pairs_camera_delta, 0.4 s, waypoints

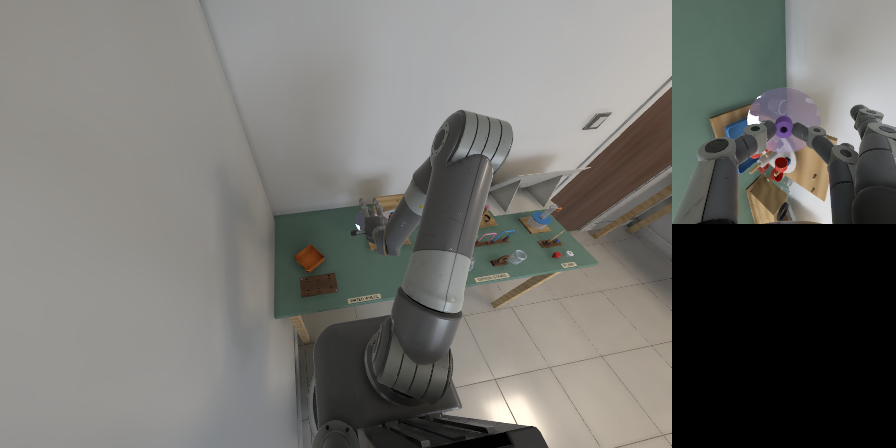R 144 -7 998, -10 -24 97, -2 -97 -24, 19, tips 0 -22 175, 30 96 176, 0 20 177, -30 94 176. Base. Camera 998, 0 -62 -79

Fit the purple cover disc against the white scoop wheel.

position x=+66 y=+42 z=+4 rotation rx=+12.6 ry=-11.2 rz=+19.2 grip=-14 thumb thumb_x=+0 thumb_y=+17 thumb_z=-7 middle middle_x=+0 middle_y=-27 middle_z=-12 | base forward=+0 left=+0 turn_left=+0.0
